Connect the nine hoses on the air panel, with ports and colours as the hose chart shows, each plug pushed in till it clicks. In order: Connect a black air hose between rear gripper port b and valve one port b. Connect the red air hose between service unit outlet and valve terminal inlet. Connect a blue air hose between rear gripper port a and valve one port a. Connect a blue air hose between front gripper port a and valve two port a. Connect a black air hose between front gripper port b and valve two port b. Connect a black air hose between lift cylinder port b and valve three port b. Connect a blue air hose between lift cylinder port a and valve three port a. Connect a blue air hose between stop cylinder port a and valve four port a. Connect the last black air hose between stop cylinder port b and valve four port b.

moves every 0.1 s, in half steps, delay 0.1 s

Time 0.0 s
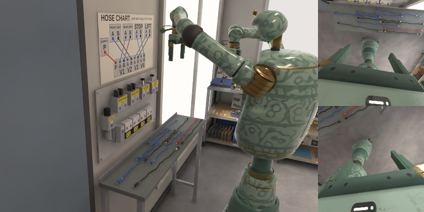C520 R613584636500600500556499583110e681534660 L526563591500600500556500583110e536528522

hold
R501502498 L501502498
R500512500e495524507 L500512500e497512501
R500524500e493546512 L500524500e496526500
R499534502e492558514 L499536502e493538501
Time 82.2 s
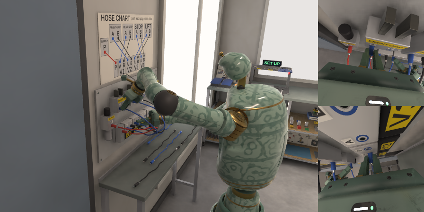C520 R474656587411504455502600505012e587668641 L459620552446580526543500590012e508584470

R504498500 L505496498
R506498501
L504496500
hold
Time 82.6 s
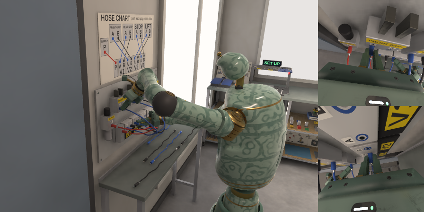C520 R474656587410503457501600505012e588671639 L459620552445579527543500590012e508584468

hold
R504498500500500500512 L504496500500500500512
L504496500
hold
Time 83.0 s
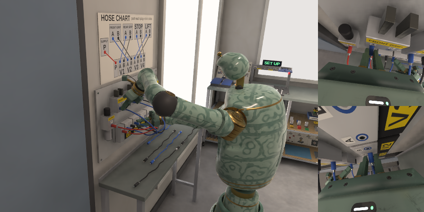C520 R474656587410503457501600505024e588671638 L459620552445579527543500590024e508584468

hold
R498500499
L500500500
hold
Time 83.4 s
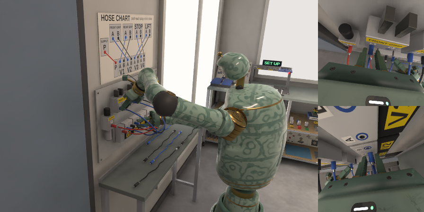C520 R474656587410503457501600505024e588671638 L459620552445579527543500590024e509584468

hold
R511498505 L507492494
R522500509501500498500 L514484488500498500500
R531504520501500492500 L514476471500494500500
R533510529503502484500 L509476454500490500500
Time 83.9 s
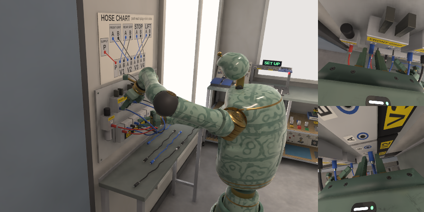C520 R476656588410504457502600505024e590671640 L460618551444579526543500590024e509583467

R526516535507502475500 L500488435501484498500
R519522537507504468500 L488504421501480498500
R515524535506506466500 L486522422501478498500
R517524536507508464500 L486534426501476498500
